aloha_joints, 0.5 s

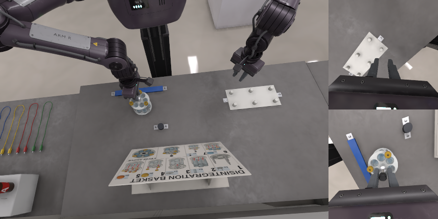R joints 106 33 -127 128 -59 -6 -75, 329 -127 128, 0 0 -100, 96 -27 0, 22. L joints 116 84 -130 128 -77 -7 -105, 330 338 156, 0 0 -100, -84 -54 0, 25. Torso joints 816. Base. Camera 708 6 790, -40 -2 -92, 14 99 -9
[2.023, 1.462, -2.266, 2.234, -1.344, -0.114, -1.834, 0.22, 1.856, 0.568, -2.218, 2.237, -1.037, -0.100, -1.309, 0.20, 0.816, 0.000, 0.000, 0.000]

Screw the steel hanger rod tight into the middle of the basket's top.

[2.023, 1.461, -2.267, 2.232, -1.343, -0.114, -1.835, 0.22, 1.865, 0.557, -2.228, 2.235, -1.026, -0.095, -1.470, 0.00, 0.816, 0.000, 0.000, 0.000]
